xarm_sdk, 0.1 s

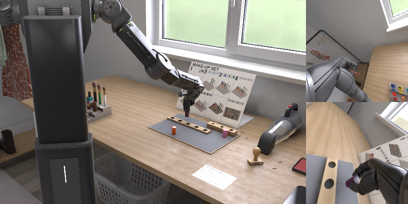R 270 -614 825, 0 0 -100, 100 3 0, 15, tips 13 26 105, 20 55 106, 5 53 105, -8 34 49, -18 34 44. L 546 31 1350, 0 0 -100, -100 0 0, 81, tips 13 10 103, 18 -89 104, 3 -90 105, -11 -90 102, -24 -88 86. Base. Camera -1330 -223 1511, 92 -12 -36, -13 -99 0
right.set_servo_cartesian([269.6, -614.0, 825.4, -180.0, 0.3, 92.0])
right.set_gripper_position(161)
right.move_thumb(13.2, 26.1, 104.5)
right.move_index(20.5, 54.5, 105.5)
right.move_middle(5.2, 53.4, 105.2)
right.move_ring(-8.1, 34.0, 49.3)
right.move_little(-18.2, 34.2, 44.5)
left.set_servo_cartesian([546.4, 30.8, 1350.4, 179.8, 0.1, -90.0])
left.set_gripper_position(850)
left.move_thumb(12.7, 10.3, 103.3)
left.move_index(17.7, -89.0, 104.3)
left.move_middle(3.3, -89.5, 105.3)
left.move_ring(-10.5, -90.1, 102.1)
left.move_little(-23.6, -87.9, 85.7)
base.move(0.0, 0.0, 0.0)

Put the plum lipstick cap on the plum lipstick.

right.set_servo_cartesian([279.0, -575.2, 872.9, -180.1, 0.1, 92.0])
right.set_gripper_position(3)
right.move_thumb(14.2, 36.1, 101.5)
right.move_index(19.5, 48.5, 103.5)
right.move_middle(5.2, 48.4, 103.2)
right.move_ring(-8.1, 35.0, 47.3)
right.move_little(-18.1, 34.7, 43.1)
left.set_servo_cartesian([545.8, 31.0, 1350.7, 179.8, 0.1, -90.0])
